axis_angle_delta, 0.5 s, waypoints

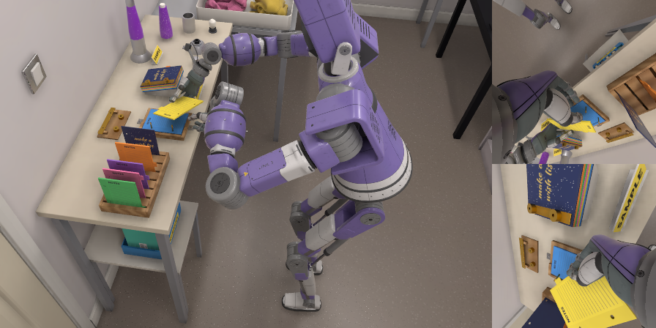R 600 -213 931, 50 84 -21, 15 -32 -94, 0, tips 12 43 122, 21 43 123, 2 52 127, -12 46 122. L 479 -49 997, 88 -26 -40, 44 12 89, 22, tips 15 -28 125, 24 -66 126, 6 -66 125, -10 -41 66. Base. Camera 183 949 2012, 8 -64 -77, -99 -14 2

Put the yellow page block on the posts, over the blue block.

right position: 0.0 0.0 0.1; rotation: 0.96 0.04 0.27 0.1; thumb: 0.7 2.8 -1.5; index: -0.3 -1.5 -0.9; middle: 0.4 -2.0 -1.2; ring: 0.0 -0.2 -0.1
left position: 1.0 -7.2 -2.6; rotation: 0.74 -0.36 -0.57 24.4; gripper: 2.3; thumb: 0.0 0.0 0.0; index: 0.0 0.0 0.0; middle: 0.0 0.0 0.0; ring: 0.0 0.0 0.0
base: 0.0 0.0 0.0
